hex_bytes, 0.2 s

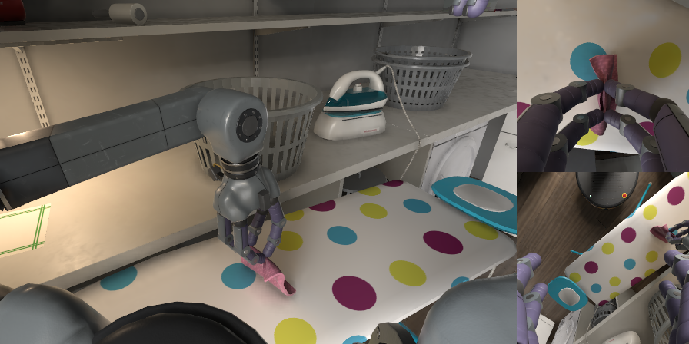R 319 -1 379, 0 100 0, -98 0 19, 151, tips 22 -87 176, 22 87 176, -22 87 176, -22 -87 176. L -10 409 460, 10 99 9, 73 -14 67, 0, tips 22 10 176, 22 -8 177, -22 -7 177, -22 11 176. Camera 464, 0 47 88, 100 1 0

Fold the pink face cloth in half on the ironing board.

8018018008008007FF0008008008008008008008008008008008008008016F28898A2814804FFF800800800800800800800800800800800800
